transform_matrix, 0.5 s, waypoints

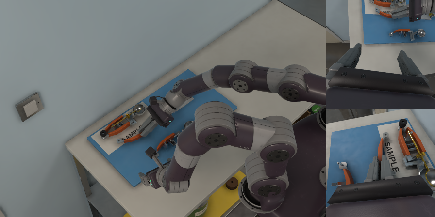R 593 196 38, 17 78 -60, 98 -13 12, 9. L 369 323 171, 64 -21 -74, -26 -97 5, 94. Base. Camera -239 803 1446, 48 -41 -78, -68 -73 -3
right matrix: -0.014 0.985 0.173 0.593 0.611 -0.129 0.781 0.196 0.792 0.117 -0.600 0.038; gripper: 0.009
left matrix: 0.726 -0.256 0.638 0.369 -0.154 -0.965 -0.211 0.323 0.670 0.055 -0.740 0.171; gripper: 0.094
base: 0.000 0.000 0.000

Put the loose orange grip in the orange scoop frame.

right matrix: 0.007 0.996 0.089 0.533 0.622 -0.074 0.779 0.166 0.783 0.050 -0.620 0.082; gripper: 0.000
left matrix: 0.726 -0.256 0.638 0.369 -0.154 -0.965 -0.211 0.323 0.670 0.055 -0.741 0.171
